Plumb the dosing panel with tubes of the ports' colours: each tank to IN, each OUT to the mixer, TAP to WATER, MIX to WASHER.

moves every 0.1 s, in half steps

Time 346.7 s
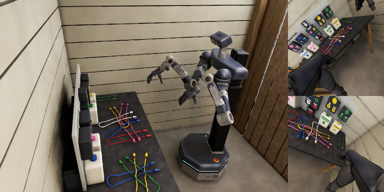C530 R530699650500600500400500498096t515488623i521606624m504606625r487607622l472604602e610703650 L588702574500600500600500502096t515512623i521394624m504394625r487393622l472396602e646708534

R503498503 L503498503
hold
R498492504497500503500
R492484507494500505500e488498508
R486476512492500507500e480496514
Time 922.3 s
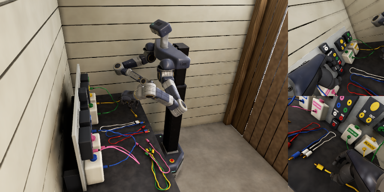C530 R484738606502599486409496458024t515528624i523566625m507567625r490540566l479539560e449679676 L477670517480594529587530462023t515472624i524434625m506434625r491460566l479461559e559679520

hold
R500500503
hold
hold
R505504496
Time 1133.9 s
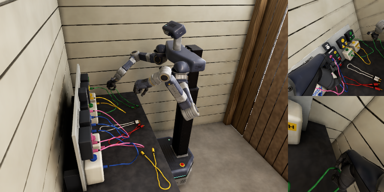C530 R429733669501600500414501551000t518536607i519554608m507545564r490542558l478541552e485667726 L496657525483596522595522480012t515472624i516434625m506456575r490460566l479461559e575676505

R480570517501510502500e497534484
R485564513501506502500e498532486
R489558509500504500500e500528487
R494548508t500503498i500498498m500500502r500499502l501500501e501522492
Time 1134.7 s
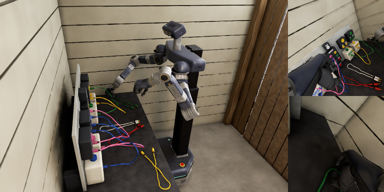C530 R424752672500600500417500556009t517530607i518563608m507544569r490540564l479539557e485677722 L496657525483596522595522480012t515472624i516434625m506456575r490460566l479461559e575676505

R501500502t499488500i498513500m499500505r500500502l500500502
hold
Ri499507500m500499503r500500501
Rl500500502
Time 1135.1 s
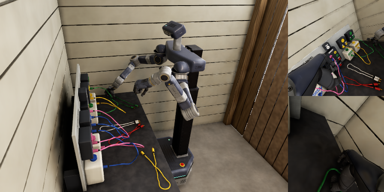C530 R424753672500600500417500556027t516518607i516576608m506543574r490540566l478539559e485677722 L496657525483596522595522480012t515472624i516434625m506456575r490460566l479461559e575676505

hold
R503498500
R504496499l501500500
R512488495
R518480490
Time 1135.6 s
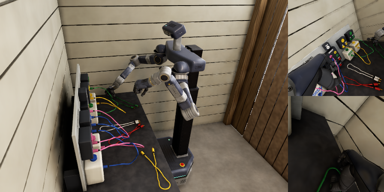C530 R426751671500600500417500556027t516518607i516576608m506543574r490540566l479539560e485677722 L496657525483596522595522480012t515472624i516434625m506456575r490460566l479461559e575676505

R522476486
R525472486
R521476490
R513484494e495490497
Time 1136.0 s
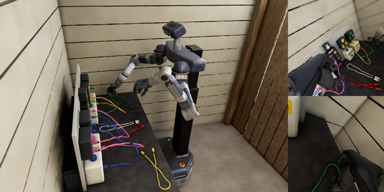C530 R430746668500600500417499556027t516518607i516576608m506543574r490540566l479539559e485676723 L496657525483596522595522480012t515472624i516434625m506456575r490460566l479461559e575676505

R507494496
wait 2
R501498502
hold
Rt500498504i500504505m499500504
Rt501491512i501513514m499505522
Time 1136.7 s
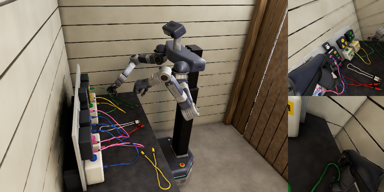C530 R431745668500600500417500556027t516518607i516576608m506543574r490540566l479539559e485675723 L496657525483596522595522480012t515472624i516434625m506456575r490460566l479461559e575675505

Rt501480516i503523516m498524542
Rt501474512i506523510m500555544
Rt498479505i506513503m498556528
Rt498490501i505507500m502537508
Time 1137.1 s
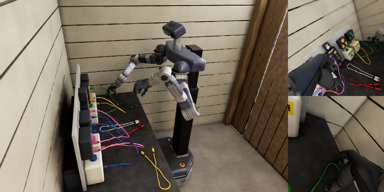C530 R431745668500600500417500556090t517492624i521603625m505590625r490540566l479539559e485675723 L496657525483596522595522480012t515472624i516434625m506456575r490460566l479461559e575675505

Rt498496499m502517500
hold
hold
R503492500
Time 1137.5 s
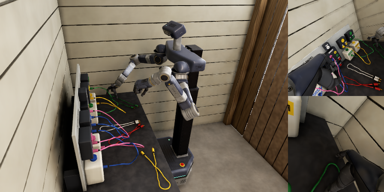C530 R431745668500600500417500556096t515488623i524606624m506606625r490540566l479539559e485675723 L496657525483596522595522480012t515472624i516434625m506456575r490460566l479461559e575675505

R503484500
R503470500
R504458499499502498500
R506454500e494476502
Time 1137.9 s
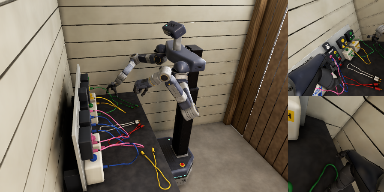C530 R431739667500600500417500556096t515488623i524606624m506606625r490540566l479539559e485672723 L496657525483596522595522480012t515472624i516434625m506456575r490460566l479461559e575675505

R506456500
R504466499
R503478500
hold
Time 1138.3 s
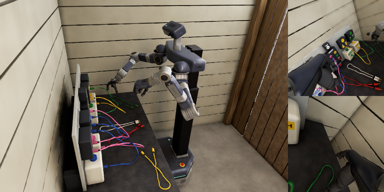C530 R432732667500600500417500556096t515488623i524606624m506606625r490540566l479539559e484669724 L496657525483596522595522480012t515472624i516434625m506456575r490460566l479461559e575676505

hold
R503500500
hold
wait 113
B501503500
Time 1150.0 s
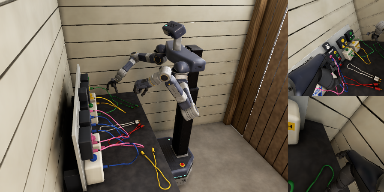C530 R432732667500600500417501556096t515488623i524606624m506606625r490540566l479539559e484669724 L496657525483596522595522480012t515472624i516434625m506456575r490460566l479461559e575676505

B506512500
B514526500
B520537499
B521540499
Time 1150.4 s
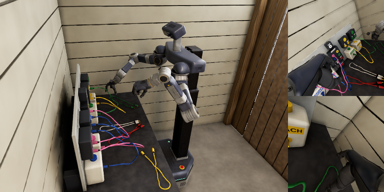C530 R429732658500600499417501556096t515488623i524606624m506606625r490540566l479539559e481669713 L494656516483596521595522479012t515472624i516434625m506456575r490460566l479461559e572676495

B518535500
B512523500
hold
hold
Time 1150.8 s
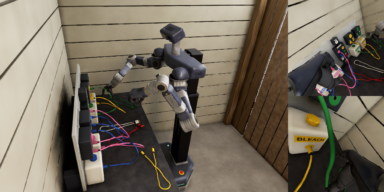C530 R426732643501600500417500556096t515488623i524606624m506606625r490540566l479539559e479669702 L490658501483596523595522480012t515472624i516434625m506456575r490460566l479461559e569675483

hold
hold
hold
hold
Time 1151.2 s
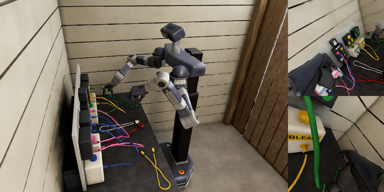C530 R427732646500600499418501557096t515488623i524606624m506606625r490540566l479539559e479669703 L491657504483596521595522479012t515472624i516434625m506456575r490460566l479461559e569675484

hold
hold
hold
hold
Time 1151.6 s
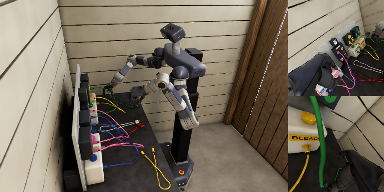C530 R427732645500600500418501557096t515488623i524606624m506606625r490540566l479539559e479669702 L491657503483596522595522479012t515472624i516434625m506456575r490460566l479461559e569676483

hold
hold
hold
hold
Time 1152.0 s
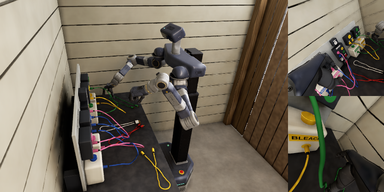C530 R426732645500600500418501557096t515488623i524606624m506606625r490540566l479539559e479669702 L491657503483596522595522479012t515472624i516434625m506456575r490460566l479461559e569676483

hold
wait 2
R507490499500496500500t500504501i500496501m500496500
R514480498498490501500t500508501i500492501
R521470497497480503500m500495500
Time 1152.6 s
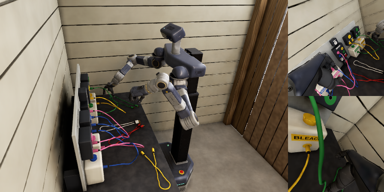C530 R428730645500600499416501554096t515491624i524602625m506604625r490540566l479539559e480668704 L491657503483596522595522479012t515472624i516434625m506456575r490460566l479461559e569676483

R523462496497470503500t500508501i500494500m500495500
R517460496497466503500t500506500i500495500m500495500
R512462495495464504500t500507500i500494500m500491500e527472532
R510466494495464504500t500506500i500494500m500495500e530472535
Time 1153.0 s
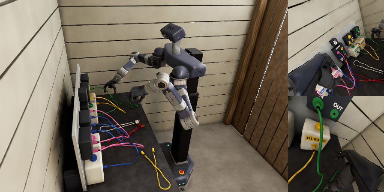C530 R431723644498600497406500535082t515499624i524595625m506598625r490540566l479539559e485663711 L491657504483596522595522479012t515472624i516434625m506456575r490460566l479461559e569676483

R510470494494464502500t500507500i500494500m500492500e533480532
R508476493494464502500t500506500i500494500e533486530
R509480495494462502500t500506500i500494500m500491500e535484528
R513484494494462502500t500505500i500494500m500495500
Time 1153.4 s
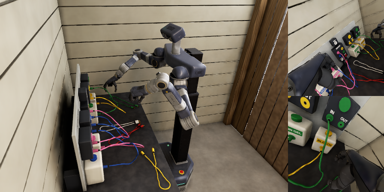C530 R433716642498600492400498503065t515508624i524586625m506588625r490540566l479539559e493658718 L491657503483596522595522479012t515472624i516434625m506456575r490460566l479461559e569676483

R516488494494464502500t500505500i500495500m500492500
R522496495493464501500t500505500i500495500m500495500
R526502494494464500500t500508500i500491500m500492500
R532510494494464500500t500501500i500499500m500499500
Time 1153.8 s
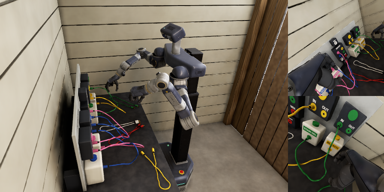C530 R437715640500599488403497476051t515514624i524579625m506580625r490540566l479539559e500657723 L491657504483596522595522479012t515472624i516434625m506456575r490460566l479461559e569676483

R536514496494464500500t500507500i500497500m500496500r500500499l500500499e531496515
R542520493494462500500t500505500i500495500m500494500r500500501l500499500e530492517
R544524494494462500500t500511500i500489500m500488500r500500501l500500501e526494512
R550530494493464498500t500501500i500499500m500499500r500500501l500500501
